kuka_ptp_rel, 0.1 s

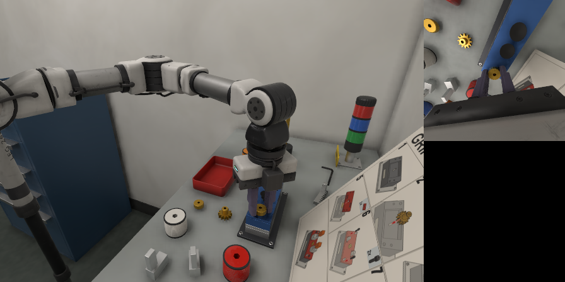R joints -37 90 92 99 90 88 -156, 749 -115 74, 0 0 -100, 100 7 0, 24. Torso joints 626. Base. Camera 594 -459 409, 14 89 -44, 99 -17 -2

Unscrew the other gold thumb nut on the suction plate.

GRIP(39.2)
